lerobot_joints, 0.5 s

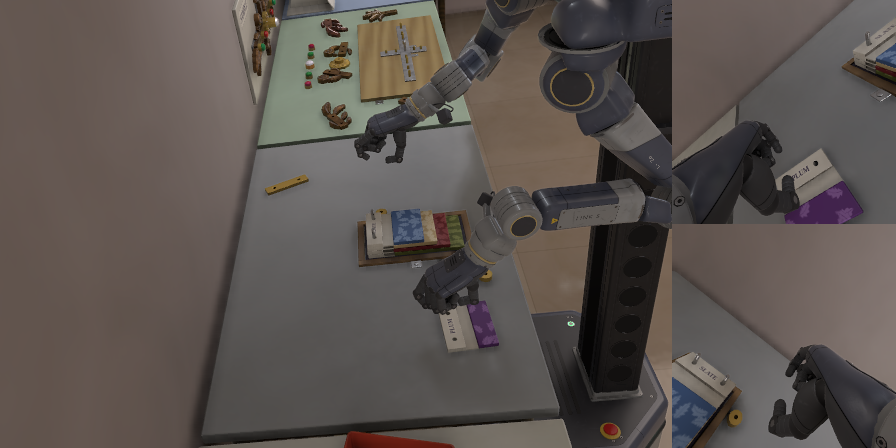R joints 66 38 -120 125 -17 -72 64, 421 -77 135, 35 7 -93, 93 10 36, 21, tips 16 21 107, 17 72 108, 7 44 74, -10 41 66, -22 39 60. L joints -26 -37 46 125 30 -59 -9, 314 316 55, 1 2 -100, -100 -4 -1, 22, tips 16 -21 107, 17 -72 108, 6 -44 74, -10 -40 66, -22 -39 60. Torso joints 620. Base. Camera 390 1211 944, 9 -80 -60, -99 -1 -14
{"right_j1.pos": 66.0, "right_j2.pos": 37.6, "right_j3.pos": -119.6, "right_j4.pos": 125.1, "right_j5.pos": -17.3, "right_j6.pos": -71.6, "right_j7.pos": 64.3, "right_grip.pos": 22, "right_thumb_x.pos": 16.4, "right_thumb_y.pos": 21.4, "right_thumb_z.pos": 106.7, "right_index_x.pos": 17.2, "right_index_y.pos": 72.2, "right_index_z.pos": 107.9, "right_middle_x.pos": 6.6, "right_middle_y.pos": 43.5, "right_middle_z.pos": 73.8, "right_ring_x.pos": -9.7, "right_ring_y.pos": 40.5, "right_ring_z.pos": 66.0, "right_little_x.pos": -21.7, "right_little_y.pos": 39.4, "right_little_z.pos": 60.0, "left_j1.pos": -26.4, "left_j2.pos": -36.6, "left_j3.pos": 45.5, "left_j4.pos": 125.1, "left_j5.pos": 29.7, "left_j6.pos": -59.4, "left_j7.pos": -8.8, "left_grip.pos": 22, "left_thumb_x.pos": 16.3, "left_thumb_y.pos": -21.4, "left_thumb_z.pos": 106.8, "left_index_x.pos": 16.5, "left_index_y.pos": -72.2, "left_index_z.pos": 107.9, "left_middle_x.pos": 6.2, "left_middle_y.pos": -43.8, "left_middle_z.pos": 74.0, "left_ring_x.pos": -9.8, "left_ring_y.pos": -40.4, "left_ring_z.pos": 66.1, "left_little_x.pos": -21.6, "left_little_y.pos": -38.8, "left_little_z.pos": 59.8, "t1.pos": 619.8, "forward.pos": 0.0, "left.pos": 0.0, "turn_left.pos": 0.0}

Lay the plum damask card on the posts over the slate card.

{"right_j1.pos": 91.2, "right_j2.pos": 62.0, "right_j3.pos": -130.4, "right_j4.pos": 127.1, "right_j5.pos": -24.6, "right_j6.pos": -40.4, "right_j7.pos": 76.9, "right_grip.pos": 23, "right_thumb_x.pos": 16.4, "right_thumb_y.pos": 21.5, "right_thumb_z.pos": 106.7, "right_index_x.pos": 17.2, "right_index_y.pos": 71.6, "right_index_z.pos": 107.9, "right_middle_x.pos": 6.6, "right_middle_y.pos": 43.5, "right_middle_z.pos": 73.1, "right_ring_x.pos": -9.7, "right_ring_y.pos": 40.5, "right_ring_z.pos": 65.5, "right_little_x.pos": -21.5, "right_little_y.pos": 39.5, "right_little_z.pos": 60.0, "left_j1.pos": -26.6, "left_j2.pos": -35.2, "left_j3.pos": 43.3, "left_j4.pos": 120.8, "left_j5.pos": 27.3, "left_j6.pos": -59.6, "left_j7.pos": -7.4, "left_grip.pos": 23, "left_thumb_x.pos": 16.2, "left_thumb_y.pos": -21.3, "left_thumb_z.pos": 106.8, "left_index_x.pos": 16.2, "left_index_y.pos": -72.2, "left_index_z.pos": 107.9, "left_middle_x.pos": 6.3, "left_middle_y.pos": -44.0, "left_middle_z.pos": 73.7, "left_ring_x.pos": -9.9, "left_ring_y.pos": -40.7, "left_ring_z.pos": 65.5, "left_little_x.pos": -21.4, "left_little_y.pos": -38.7, "left_little_z.pos": 59.9, "t1.pos": 619.5, "forward.pos": -0.1, "left.pos": 0.0, "turn_left.pos": 0.0}
